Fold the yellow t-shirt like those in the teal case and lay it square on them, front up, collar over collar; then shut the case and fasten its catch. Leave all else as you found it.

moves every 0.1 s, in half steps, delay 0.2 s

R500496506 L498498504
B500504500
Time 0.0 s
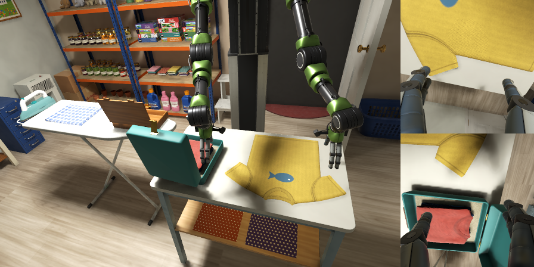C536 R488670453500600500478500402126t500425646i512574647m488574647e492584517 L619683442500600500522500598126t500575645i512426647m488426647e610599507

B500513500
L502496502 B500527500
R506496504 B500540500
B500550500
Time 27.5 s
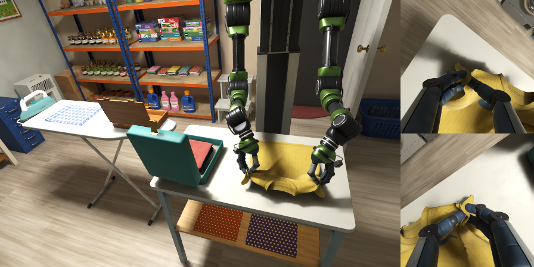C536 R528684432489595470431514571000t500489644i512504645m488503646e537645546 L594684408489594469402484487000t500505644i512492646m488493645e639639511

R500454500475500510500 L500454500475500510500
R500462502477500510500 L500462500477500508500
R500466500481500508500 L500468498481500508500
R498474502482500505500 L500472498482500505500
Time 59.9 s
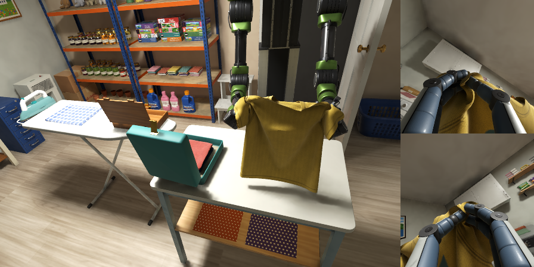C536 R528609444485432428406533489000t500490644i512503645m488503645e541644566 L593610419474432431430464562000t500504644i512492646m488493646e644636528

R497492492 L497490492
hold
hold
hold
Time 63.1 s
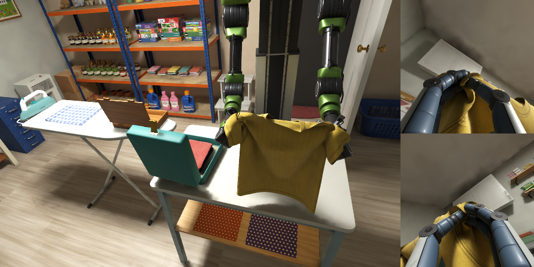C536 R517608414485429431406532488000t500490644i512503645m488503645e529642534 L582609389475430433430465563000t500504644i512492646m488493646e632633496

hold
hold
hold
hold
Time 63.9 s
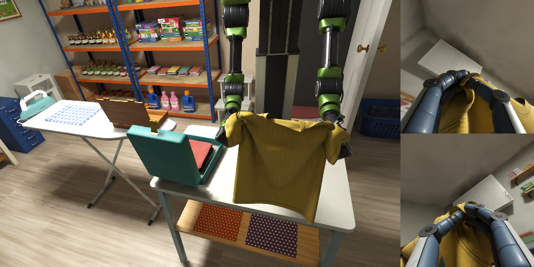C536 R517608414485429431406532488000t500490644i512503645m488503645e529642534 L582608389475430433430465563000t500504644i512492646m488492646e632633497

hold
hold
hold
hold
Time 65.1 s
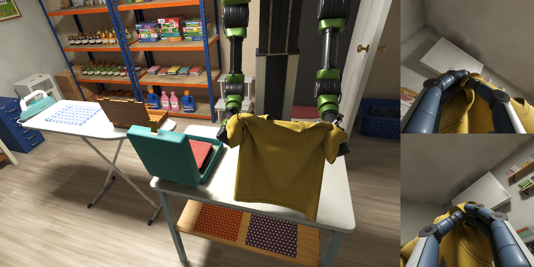C536 R519613419484433428406534489000t500490644i512503645m488503645e531646541 L584613394474433431430464561000t500504644i512492646m488492646e634638504

R511530535508500499500 L513530535508500497500
R511532537510500497500 L513530539508500497500
R513534541510498497500 L515534541508500497500
R515538541510498497500 L515536543510500497500
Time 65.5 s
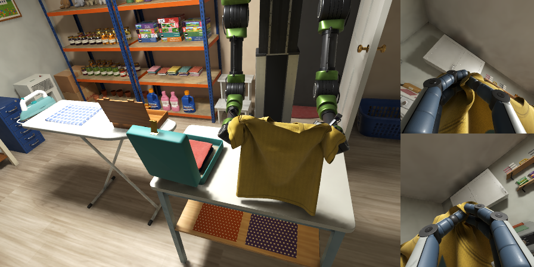C536 R520618424484437424407535491000t500490644i512503645m488503645e533648548 L586618400473437428429462560000t500504644i512492646m488492646e636643512

R516542545512498497500 L518540545510500497500
R518544547512498497500 L518544547512500495500
R518548551512498499500 L520548549512500495500
R520550553514496499500 L520550553514500495500
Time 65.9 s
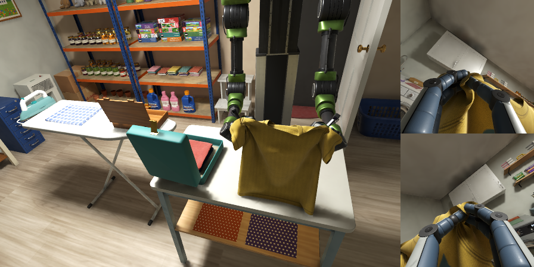C536 R523625431483442420408537492000t500490644i512503645m488503645e535651558 L589625406471442424428460557000t500504644i512492646m488492646e639647521

R520552555514496499500 L520552555514500495500
R520554557516496497500 L520554557514500495500
R520554557516496497500 L520556557516500495500
R521556559518496497500 L521558559516500495500
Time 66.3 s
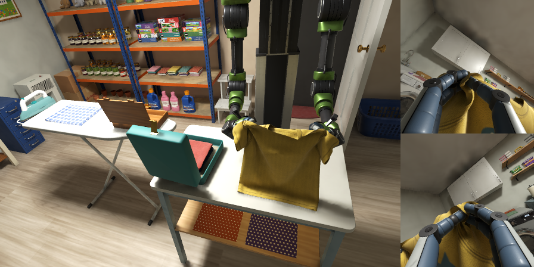C536 R526634439485449415408539494000t500490644i512503645m488503645e538652568 L592634415469449419427458554000t500504644i512492646m488492646e643651532

R521558559518494497500 L521558559518500495500
R521558561518494497500 L521558561517500493500
R521558561518494497500 L521558561517500493500
R521556559518494499500 L523556558517498493500
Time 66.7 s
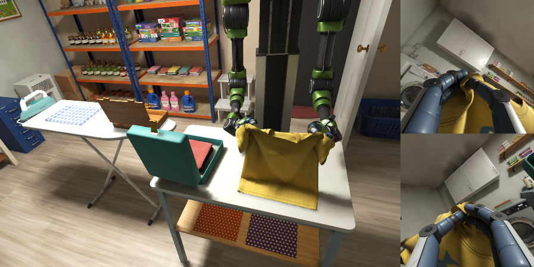C536 R530644449486459410409541495000t500490644i512503645m488503645e541653580 L595644424468459415425456550000t500504644i512492646m488492646e646652544

R521556559520494498500 L523556558518500495500
R518554557520494498500 L520554557518500495500
R518554555520496498500 L520554555519500492500
R518552553520496498500 L518550553519500492500
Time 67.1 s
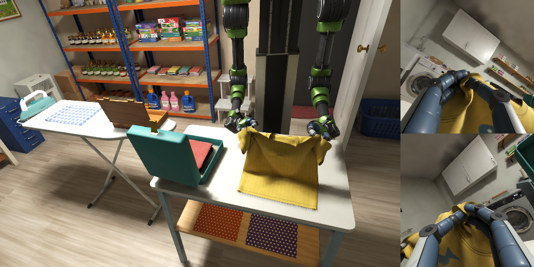C536 R533654458489469405410543497000t500490644i512503645m488503645e543652590 L599654434467469411424454545000t500504644i512492646m488492646e648653556

R518548551518496499500 L518548551517500493500
R518546549518496499500 L518546551518500495500
R518544547518496497500 L518544547516500495500
R516542545518496499500 L516542545516500495500
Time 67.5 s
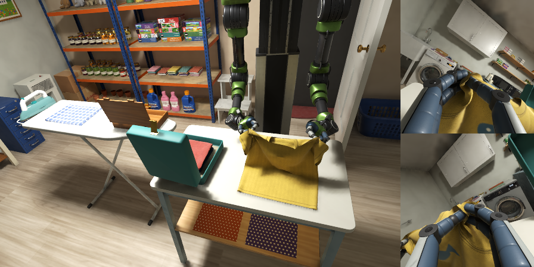C536 R536662467491480402410544499000t500490644i512503645m488503645e546650599 L602662442465480408422452540000t500504644i512492646m488492646e650652566

R515538543516496499500 L515538543516500495500
R513536541516496499500 L515536541516500495500
R513534537514496499500 L513532537514500495500
R511530533514496499500 L513530533512500495500
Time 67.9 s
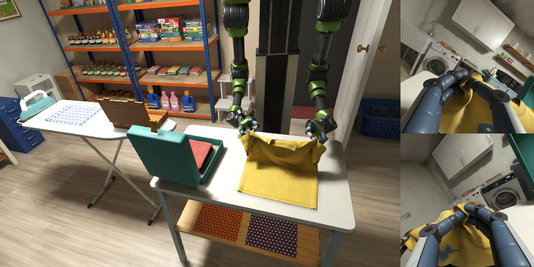C536 R539670474493490401411545502000t500490644i512503645m488503645e548648605 L605670449465490407420451535000t500504644i512492646m488492646e651650573

R510528531512496499500 L510530531512500495500
R510524529512496499500 L510526529512500495500
R510522527510496499500 L510524527510500495500
R510522525510498499500 L510520525510500495500
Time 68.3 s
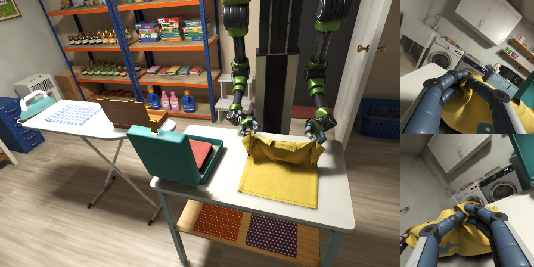C536 R541675479495498400411545503000t500490644i512503645m488503645e550646609 L607675454465498406419451532000t500504644i512492646m488492646e651649579

R508520523510498499500 L510520523508498497500
R508520521510498499500 L508518521508500497500
R506518520508498499500 L508518519508500497500
R507516517506498502500 L505516518508500497500
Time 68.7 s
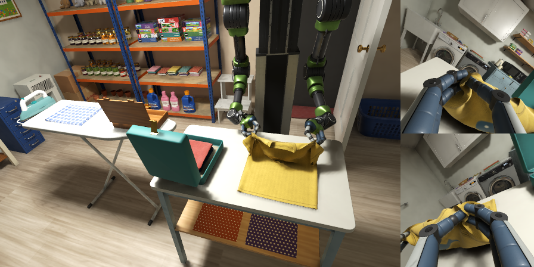C536 R542678483497504400411545505000t500490644i512503645m488503645e551645612 L608678458465503406418451529000t500504644i512492646m488492646e651648582

R505510514 L505512514
R503506508
R500502504502500500500
hold
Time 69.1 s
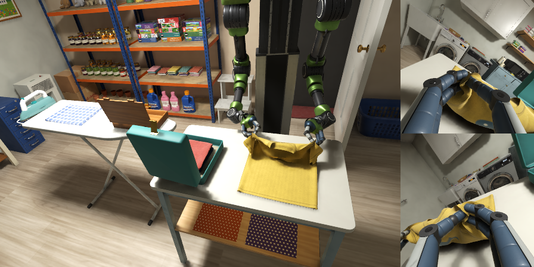C536 R543681485497506400411545505000t500490644i512503645m488503645e552644614 L609681461465507407417451527000t500504644i512492646m488492646e651647585

R500500500
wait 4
L500500498
hold
hold
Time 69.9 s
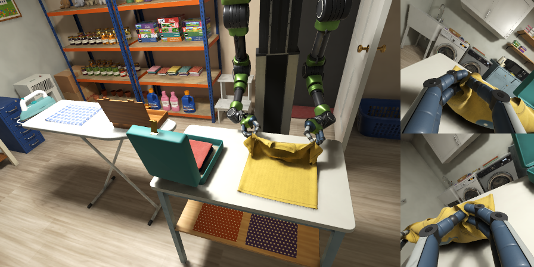C536 R543681485497507400411545506000t500490644i512503645m488503645e552644614 L609681461465507407417451527000t500504644i512492646m488492646e651647585

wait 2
R502504506504500500500 L500504506504498498500
R503508510508500499500 L503508512508496497500
R505514516512498499500 L503514518512494497500
R506516520514498499500 L506516520514492497500
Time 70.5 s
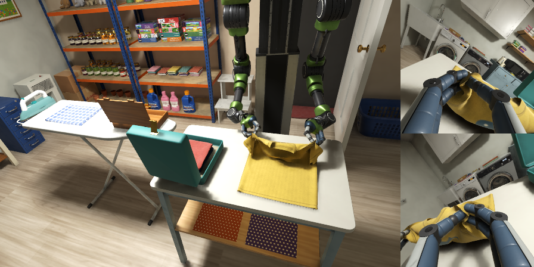C536 R543681486497508400411545506000t500490644i512503645m488503645e552644615 L609681461466508406417452527000t500504644i512492646m488492646e651647585

R508520523518498501500 L508520523518492495500
R510524527522498500500 L508522527521490492500
R510528529526498500500 L510526531523488492500
R510528531528498500500 L511528533527486492500
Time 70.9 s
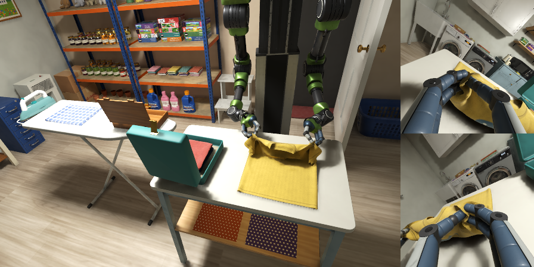C536 R544684489498517401411544509000t500490644i512503645m488503645e554642618 L610684464470516406415452519000t500504644i512492646m488492646e653645590

R512530531532498500500 L511530533529486492500
R512528529534500499500 L508530531533488491500
R510526527534500499500 L508526527532488494500
R508522523530500500500 L508524525530490494500
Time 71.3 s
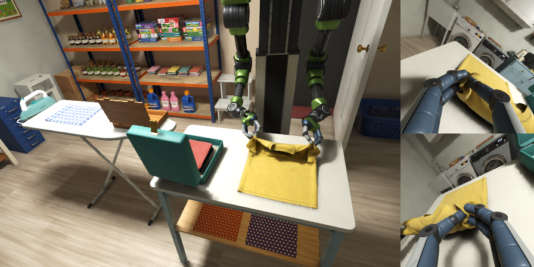C536 R546690494500533405411543515000t500490644i512503645m488503645e555639622 L612689469478533408411454505000t500504644i512492646m488492646e658641596

R508518521526500500500 L508520521526490496500
R507516517522500500500 L507516517524492496500
R505512514520500500500 L505512514520494496500
R503510510516500501500 L505510510516496497500
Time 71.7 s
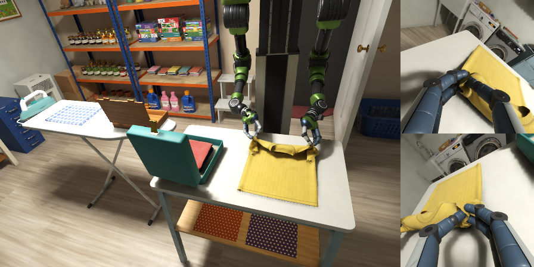C536 R548694498500548412411540522000t500490644i512503645m488503645e554637626 L614694474485548414410457492000t500504644i512492646m488492646e663639598

hold
hold
hold
hold
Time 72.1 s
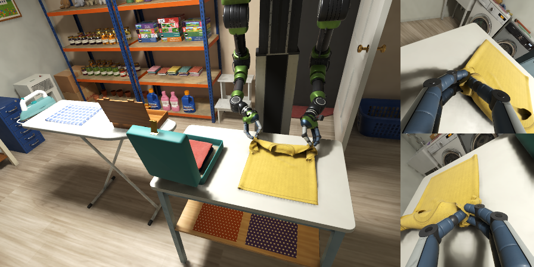C536 R548695500499555417411538526000t500490644i512503645m488503645e554637627 L614696475487556418409460487000t500504644i512492646m488492646e664639598

hold
hold
R500502500
hold
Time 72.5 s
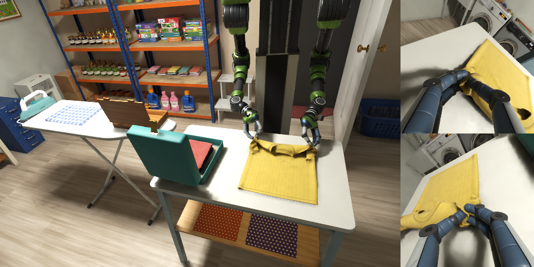C536 R548696500499556417411537526000t500490644i512503645m488503645e554637627 L614696475487556418409460487000t500504644i512492646m488492646e664639598

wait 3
Rt500524486i500484491m500482490 Lt500477485i500519490m500518490
Rt500506496i500502498m500501498 Lt500497495i500502497m500501497
Rt500482502i500525502m500524502 Lt500521502i500480501m500479501
Rt500472502i500527502m500527502 Lt500529502i500471501m500473501
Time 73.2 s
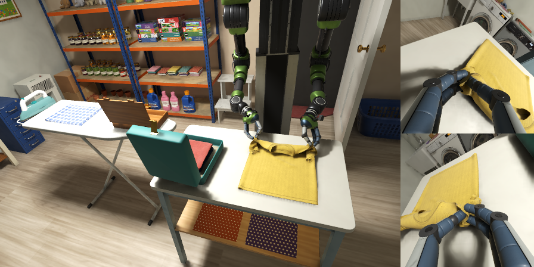C536 R548696500499556417411537526000t500490644i512504645m488504645e553637627 L614696475487556418409460487000t500504643i512492646m488492645e664639598

Rt500468502i500531502m500533501 Lt500537502i500470501m500470501
Rt500483500i500519500m500520500 Lt500522500i500483500m500483500
Ri500510499m500510499 Lt500510500i500494500m500493500
Rt500501500 Lt500501500
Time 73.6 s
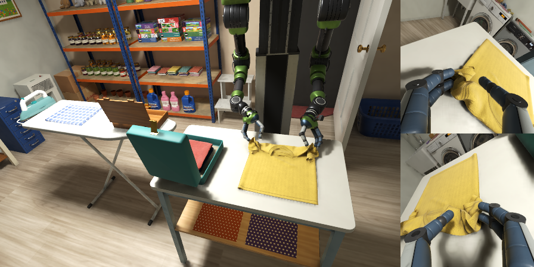C536 R548696500499556417411537526057t500461646i512535647m488535647e553637627 L614696475487556418409460487058t500538645i512463647m488463646e664639598

Rt500501500i500501500
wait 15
R500494498504500500500 L498492500504500498500t500507500i500492500m500493500
R502486498506500502500 L500486500506502498500t500516500i500484500m500484500
R502480498508502501500 L500478500508504495500i500484500
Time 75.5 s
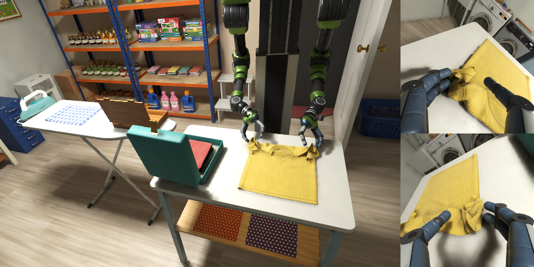C536 R548696500499556417411537526060t500461645i512538647m488538646e553637627 L614696475487556418409460486062t500540645i512461647m488461647e664639598

R500478500510502501500 L502478500508506495500
R500476500512502501500 L500476500510506495500t500504500
R500474498512502503500 L500474498512506495500m500498500
R500472498512500503500 L500472498512506495500
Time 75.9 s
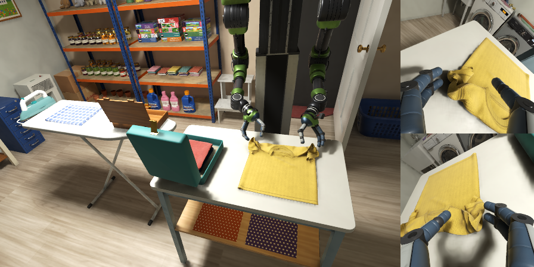C536 R548692500498560420411535529060t500461645i512538647m488538646e552636628 L614692476487560421408463487091t500555645i512446647m488447647e662638600

R500472498512502503500 L500472498513508493500
R500472498514502503500 L500472498513508493500
R502472498516502503500 L500474498515508491500
R500476498518502505500 L500478498517508491500
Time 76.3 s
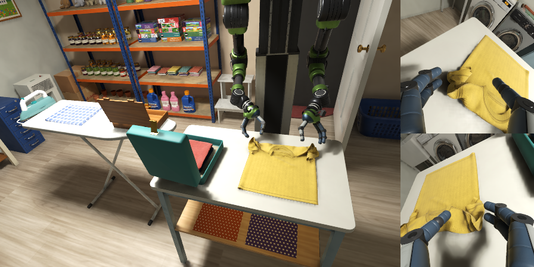C536 R549688500497566425411531532060t500461645i512538647m488538646e549636629 L614688475486566426406467489093t500556645i512446647m488446647e660639600

R500480498520502504500 L500482498517510491500
R501488492522502504500 L498488498519514490500
R503494484524500502500 L494494496521518488500
R503498466526498502500 L486498497523520486500
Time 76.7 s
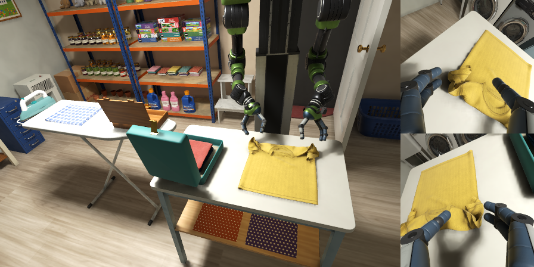C536 R549685499494574433410525536060t500461645i512538647m488538646e546637628 L614685475486574434404473491093t500556645i512446647m488446647e657641597

R506500449528498500500 L476500496525522484500
R508500427528498502500 L465500495527522484500
R513502409530498502500 L455502493527524484500
R516502392530498502500 L447502494527524484500
